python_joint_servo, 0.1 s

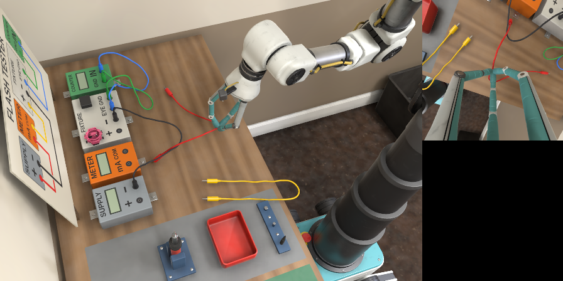R joints -19 16 -8 133 7 -96 109, 361 -278 97, 28 -3 -96, -5 -100 1, 0, tips 0 -5 200, 5 3 200, -3 3 200. Torso joints 525. Base. Camera 619 300 981, -21 -51 -84, -95 31 5
arm.servo_j([-0.324, 0.283, -0.148, 2.314, 0.114, -1.668, 1.911])
arm.gripper.move(0.000)
arm.move_thumb(0.000, -0.005, 0.200)
arm.move_index(0.005, 0.003, 0.200)
arm.move_middle(-0.003, 0.003, 0.200)
torso.move(0.525)
base.move(0.000, 0.000, 0.000)

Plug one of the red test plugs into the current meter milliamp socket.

arm.servo_j([-0.421, 0.322, -0.104, 2.376, 0.168, -1.652, 1.858])
arm.gripper.move(0.019)
arm.move_thumb(0.000, 0.012, 0.193)
arm.move_index(-0.016, -0.009, 0.190)
arm.move_middle(0.015, -0.009, 0.190)
